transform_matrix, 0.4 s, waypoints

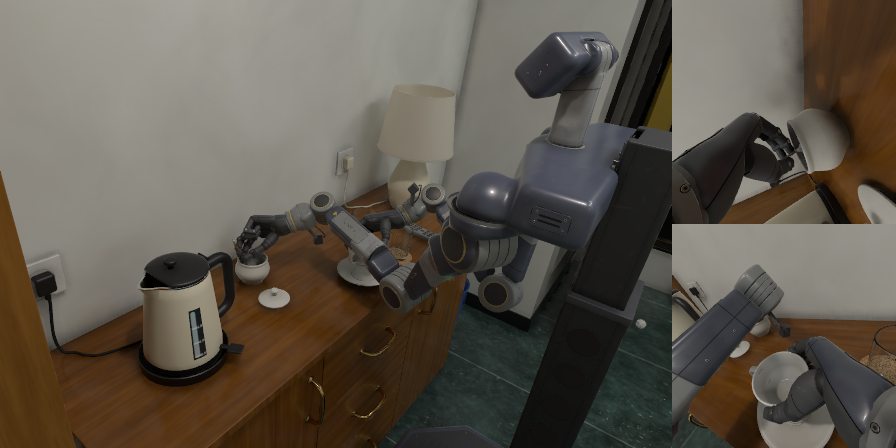R 435 -2 890, -9 76 -65, 99 11 -1, 77, tips 16 1 125, 21 93 125, 4 92 126, -12 90 122, -28 91 109. L 641 234 885, -1 89 -46, -100 1 3, 2, tips 15 -37 124, 23 -54 125, 6 -54 125, -10 -41 57, -22 -42 51. Camera -128 932 1529, 51 -72 -47, -79 -61 8
right matrix: -0.068 0.994 -0.089 0.435 0.644 0.112 0.757 -0.002 0.762 -0.006 -0.647 0.890; gripper: 0.077; thumb: 0.016 0.001 0.125; index: 0.021 0.093 0.125; middle: 0.004 0.092 0.126; ring: -0.012 0.090 0.122; little: -0.028 0.091 0.109
left matrix: -0.034 -0.999 -0.010 0.641 -0.459 0.006 0.889 0.234 -0.888 0.035 -0.459 0.885; gripper: 0.002; thumb: 0.015 -0.037 0.124; index: 0.023 -0.054 0.125; middle: 0.006 -0.054 0.125; ring: -0.010 -0.041 0.057; little: -0.022 -0.042 0.051

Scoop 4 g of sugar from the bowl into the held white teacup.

right matrix: -0.068 0.994 -0.089 0.435 0.644 0.112 0.756 -0.002 0.762 -0.006 -0.648 0.891; gripper: 0.062; thumb: 0.018 0.014 0.126; index: 0.020 0.082 0.126; little: -0.028 0.092 0.108
left matrix: -0.057 -0.998 -0.027 0.640 -0.665 0.018 0.747 0.228 -0.745 0.060 -0.665 0.873; gripper: 0.000; thumb: 0.016 -0.045 0.122; index: 0.023 -0.050 0.124; middle: 0.006 -0.052 0.124; ring: -0.010 -0.042 0.057; little: -0.021 -0.041 0.052
